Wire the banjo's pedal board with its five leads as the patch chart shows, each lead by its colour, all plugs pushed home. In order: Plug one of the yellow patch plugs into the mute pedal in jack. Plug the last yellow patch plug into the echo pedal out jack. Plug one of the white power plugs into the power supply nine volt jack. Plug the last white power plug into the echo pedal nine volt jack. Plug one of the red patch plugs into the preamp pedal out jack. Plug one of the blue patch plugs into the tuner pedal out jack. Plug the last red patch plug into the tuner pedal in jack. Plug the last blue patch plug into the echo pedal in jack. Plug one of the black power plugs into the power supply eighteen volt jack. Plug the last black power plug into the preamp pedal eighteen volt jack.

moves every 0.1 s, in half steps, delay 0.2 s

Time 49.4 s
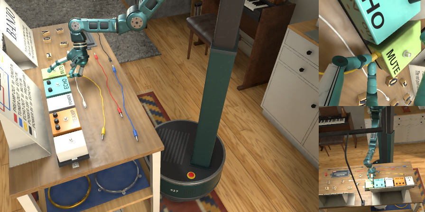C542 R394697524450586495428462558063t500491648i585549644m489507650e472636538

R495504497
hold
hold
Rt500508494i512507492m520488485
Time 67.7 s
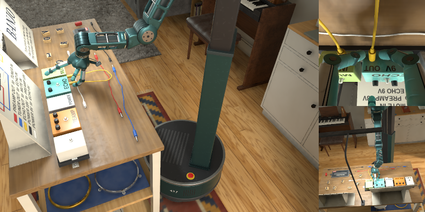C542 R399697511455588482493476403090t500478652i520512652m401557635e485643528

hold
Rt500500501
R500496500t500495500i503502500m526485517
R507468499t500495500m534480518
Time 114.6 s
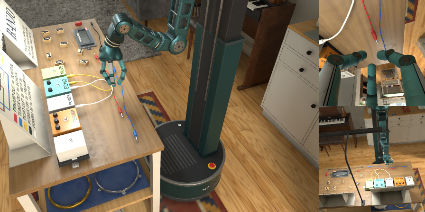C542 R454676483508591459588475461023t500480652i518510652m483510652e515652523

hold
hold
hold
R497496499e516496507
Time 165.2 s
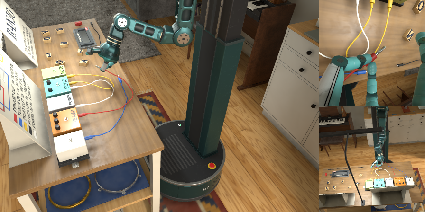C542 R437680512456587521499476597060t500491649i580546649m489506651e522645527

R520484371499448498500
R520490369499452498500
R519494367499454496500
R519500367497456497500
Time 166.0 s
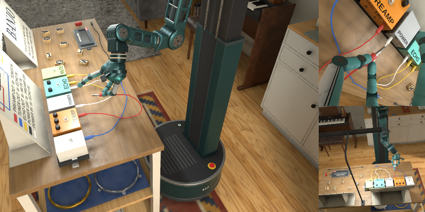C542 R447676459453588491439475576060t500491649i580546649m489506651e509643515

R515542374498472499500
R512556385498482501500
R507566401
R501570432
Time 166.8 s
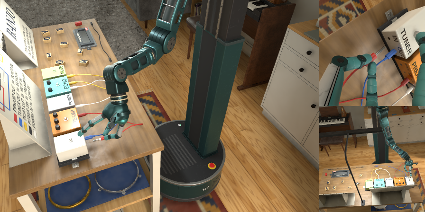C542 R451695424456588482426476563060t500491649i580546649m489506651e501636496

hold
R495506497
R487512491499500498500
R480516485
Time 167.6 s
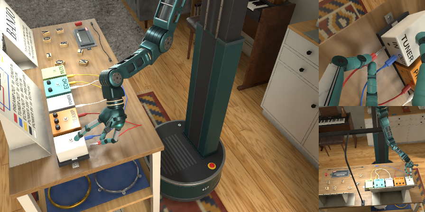C542 R447697421457588482426477563060t500491649i580546649m489506651e497633493

R483506492
R483504492
hold
hold
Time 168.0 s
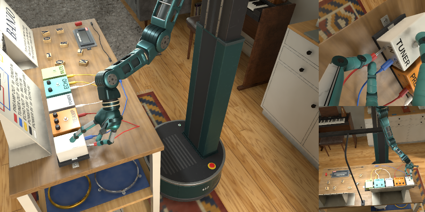C542 R444697420457588482426477563060t500491649i580546649m489506651e494631491

hold
R490506492
R483506490
R477506490
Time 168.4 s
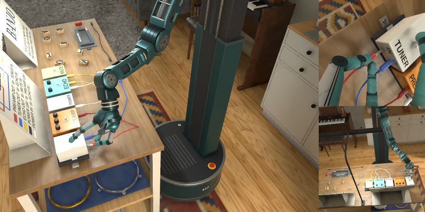C542 R444697420457588482426477563060t500491649i580546649m489506651e494631490

R474506488
R471506485
R471506485
R474506486499500502500
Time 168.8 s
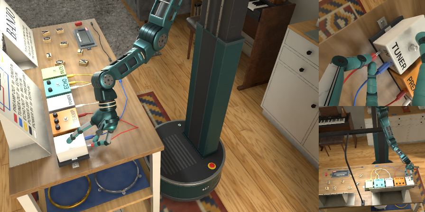C542 R441697419457589482426477563060t500491649i580546649m489506650e491628488

R471506485
hold
R473508484
hold
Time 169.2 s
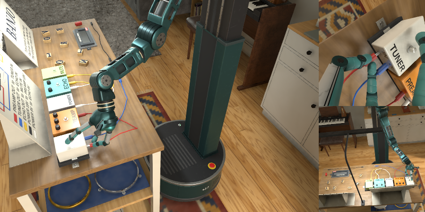C542 R441697419457589482425477563060t500491649i580546649m489506650e490627487

hold
R471506485497500505500
R467506484
R464506482
R464508482497500505500
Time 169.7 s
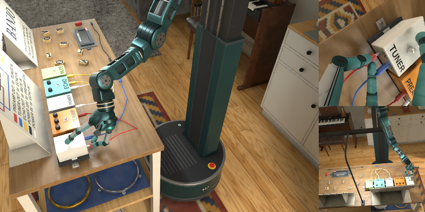C542 R441697419457589482425477562060t500491649i580546649m489506650e489627487

R471508485
R472508487
R469508483
R467508484
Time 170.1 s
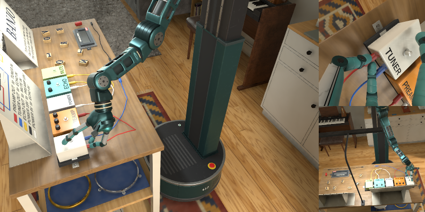C542 R439697418456588481426476563060t500491649i580546649m489506650e488625486

hold
hold
R473508484
R478508487499500502500
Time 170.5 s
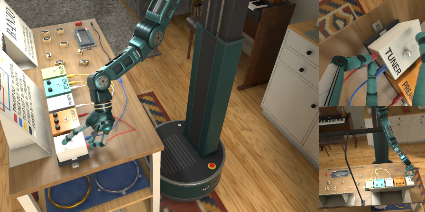C542 R438697418457588482425477562060t500491649i580546649m489506650e488624485

R485508489500500500500
R490510492
R490510492500500500500
hold
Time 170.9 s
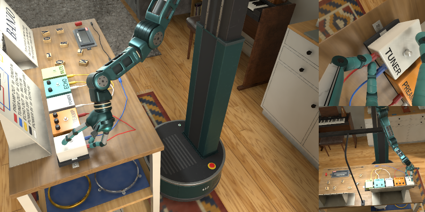C542 R438697418457589482425477562060t500491649i580546649m489506650e488625486

hold
Rt500507495i515509488m520488485
Rt500485499m491505499
Rt500488497i515508488
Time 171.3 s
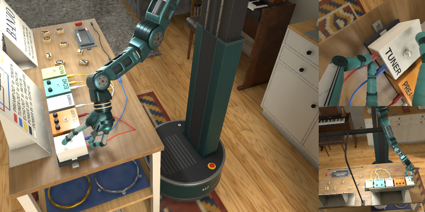C542 R439697418457589482425477562062t500491649i583548647m489506651e488625486

Rt500488497m491505499
Rt500496501m490506501
Rt500502503m489506502
Rt500505503m489507504
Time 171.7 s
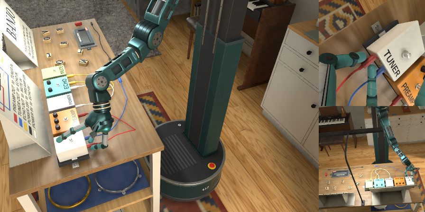C542 R438697417457588482425477562087t500477646i597556636m482510648e488625485

Rm494504505
R493510498t500503501m500500504
Rm505497503
Rm507496501
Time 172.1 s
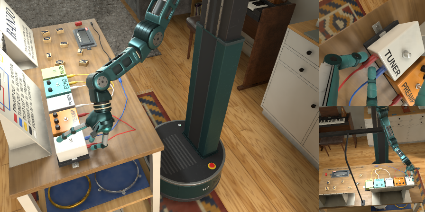C542 R438697417457589482426477562088t500482649i598556635m478513652e488625485

Rm508495499
R493504496t500496503i476486516m501499500
R501484502t500497503i468482517
R507462513i469482514m498501500
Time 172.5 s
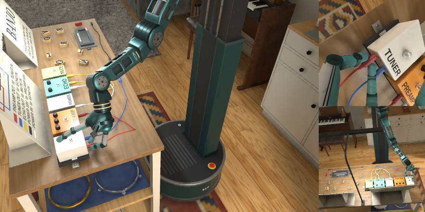C542 R438697418457589482425477562079t500482650i594554639m485509652e488625486

R516446537i481489505
R520440563500502500500i487492501
R524446591500514500500i489494500
R524456609500530500500i490494500
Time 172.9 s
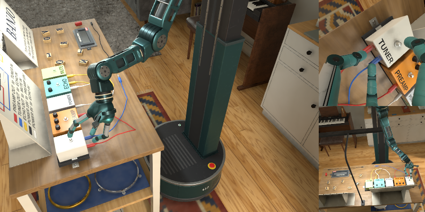C542 R441686425457588482426477563057t500480652i561535652m483510652e494633495

R525472622502544499500i489494500
R522482624502554499500i489494500
R520492625502562499500i489494500
R518498625500566500500i489494500
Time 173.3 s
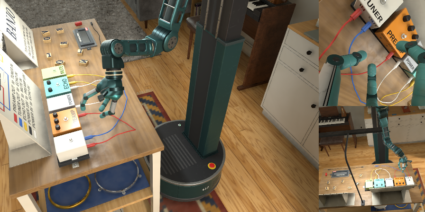C542 R447679450454588494445477580047t500480652i548528652m483510652e507642510

R516506626500570500500i490494500
R516510626500570500500i490494500
R516516624502570499500i490494500
R515520622502572499500i490494500
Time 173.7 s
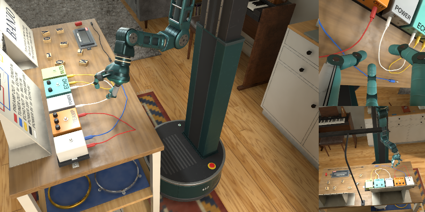C542 R451678476456589515488478597038t500480653i536521652m483510652e519645523

R513524621502572499500i490494500
R510528619502572501500i490494500
R510532609502568501500i490494500
R509536597502562501500t500506498i495497498m507496497
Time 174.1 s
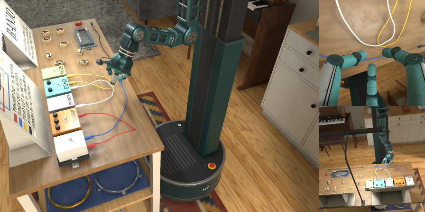C542 R454682502470589534536478590029t500480652i524514653m483510652e530645531

R504540573502544499500t500501500i499499500m499500500
R502540549502526499500t500501500i498499500m501499500
R500528525t500497501m497502502
Rm498501501
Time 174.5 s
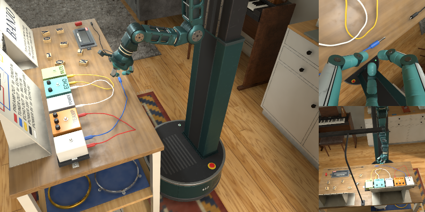C542 R456689519483589542564477574022t500482652i519511652m485509652e535644532

hold
hold
R493518512500502500500
R486534524
R485548529502502499500
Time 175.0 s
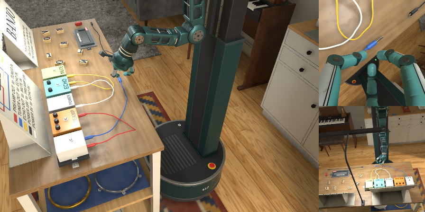C542 R457690520483589543565477573023t500480652i517510652m483510653e536644532

R484552527
R487554522
R489550515501502502500
R494542508
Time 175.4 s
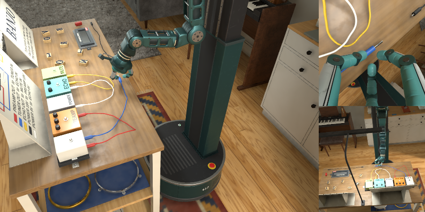C542 R454700526484588544566476572023t500480652i517510652m483510653e535644530

R497532503
R500522500
hold
Rt500496502
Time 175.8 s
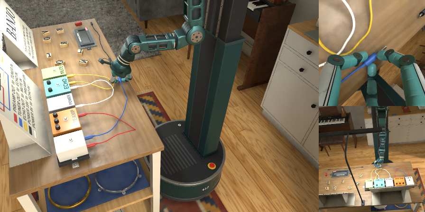C542 R453705527482588544567478571020t500483651i517510652m485509651e535644530

R502520501m497502502
Rt500498502i498499500m499500502
Rt500501502i496498500m501499502
Rm502499501
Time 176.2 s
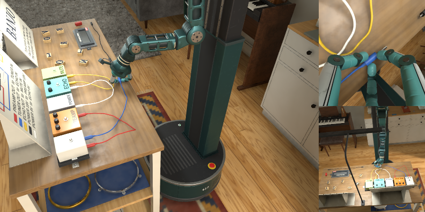C542 R453705527482588544567478571019t500483651i517510652m485509651e535644530

Rt500497501i496498500m497502501
Ri495497500m497502501
Rt500499501i499499500m499500501
Rt500511495i484490490m515491492
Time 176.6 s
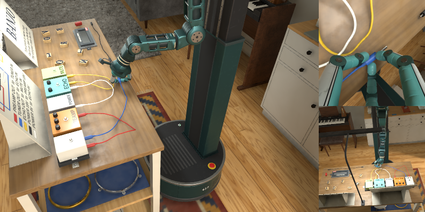C542 R452705527482588544567478571016t500484651i515509653m486508651e535644530

Rt500523487i470482476m529483479
Rt500530480i461478464m537479467
Ri463479467
hold
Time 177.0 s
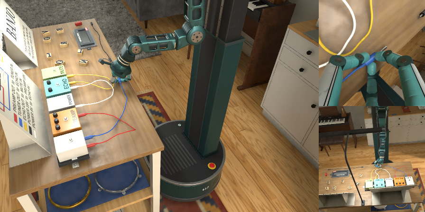C542 R452705528482588545567478571011t500487650i513507651m489507650e535644530

hold
Ri495497494
Ri512507501
Ri521512506
Ri521512506
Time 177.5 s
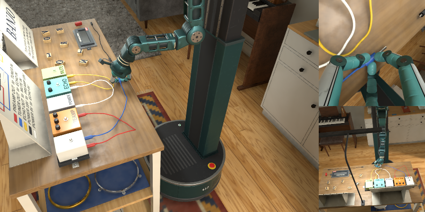C542 R453706527482588545567477571011t500488650i514508650m489506650e535644530

Ri521512504
Ri522513502
Ri522513500
Ri522513498
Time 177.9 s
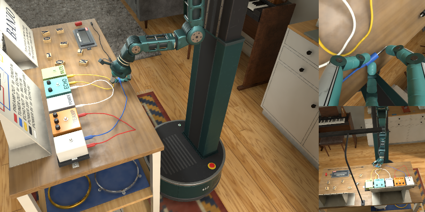C542 R453706527482588544567478571031t500488650i541524657m489506650e535644530

Ri522513495
Rt500527482i522513493
Ri521512491
hold
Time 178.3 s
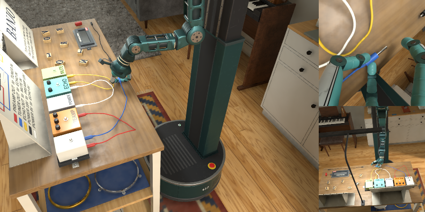C542 R453706527482588544567478571052t500488650i568539653m489506650e535644530

R503512497
R508494473499498498500
R509472448500492500500
R501452440501472502500
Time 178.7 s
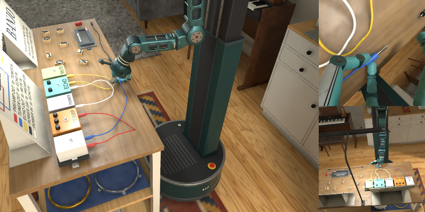C542 R453705526483588544566477571063t500488650i581547646m489506650e535644531

R495450448500450500500
R487456458501436498500
R479464466501432498500
R470470473500432500500
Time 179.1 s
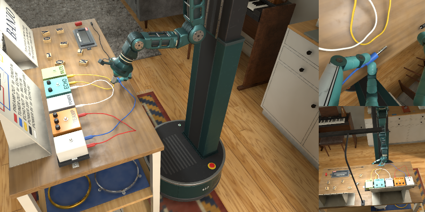C542 R453695515470588537542477588063t500488650i582547646m489506650e536644532

R465472476500432500500
R461476477499432498500
R457480478499432498500
R449486480502432499500
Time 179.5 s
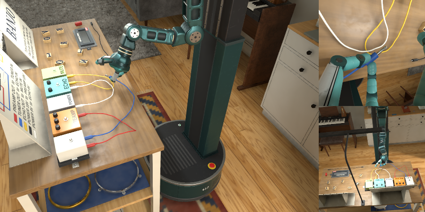C542 R446688509456588519496477597063t500488650i582547646m489506650e531645529

R446492481502432499500
R437498481501432498500
R431506481501434498500
R424522478502444499500
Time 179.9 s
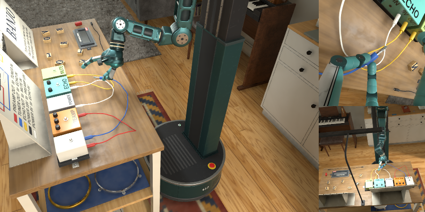C542 R436685505453588497451476584063t500488650i582547646m489506650e516645526

R424538478500456500500
R439546481500474500500
R458546488
R480534493
